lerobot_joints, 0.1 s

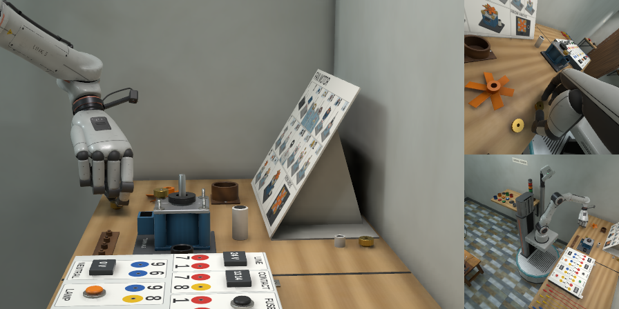R joints -64 20 95 -64 106 98, 384 389 9, 0 0 -100, 50 -87 0, 15, tips 24 41 155, 24 92 157, 9 62 105, -14 57 94, -30 55 84. Torso joints 302. Base. Camera 672 -1046 390, -4 98 -19, 100 4 0
{"j1.pos": -64.2, "j2.pos": 20.2, "j3.pos": 95.1, "j4.pos": -63.6, "j5.pos": 106.5, "j6.pos": 98.0, "grip.pos": 11, "thumb_x.pos": 24.2, "thumb_y.pos": 40.6, "thumb_z.pos": 154.7, "index_x.pos": 24.3, "index_y.pos": 92.1, "index_z.pos": 156.6, "middle_x.pos": 9.0, "middle_y.pos": 62.0, "middle_z.pos": 105.0, "ring_x.pos": -13.9, "ring_y.pos": 57.1, "ring_z.pos": 94.2, "little_x.pos": -30.4, "little_y.pos": 55.4, "little_z.pos": 84.3, "t1.pos": 302.4, "forward.pos": 0.0, "left.pos": 0.0, "turn_left.pos": 0.0}

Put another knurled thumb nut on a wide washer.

{"j1.pos": -64.2, "j2.pos": 20.2, "j3.pos": 95.2, "j4.pos": -63.5, "j5.pos": 106.2, "j6.pos": 98.2, "grip.pos": 10, "thumb_x.pos": 24.2, "thumb_y.pos": 42.2, "thumb_z.pos": 154.7, "index_x.pos": 24.1, "index_y.pos": 90.6, "index_z.pos": 156.6, "middle_x.pos": 8.9, "middle_y.pos": 62.0, "middle_z.pos": 105.1, "ring_x.pos": -13.9, "ring_y.pos": 57.1, "ring_z.pos": 94.3, "little_x.pos": -29.8, "little_y.pos": 56.0, "little_z.pos": 84.1, "t1.pos": 302.5, "forward.pos": 0.0, "left.pos": 0.0, "turn_left.pos": 0.0}
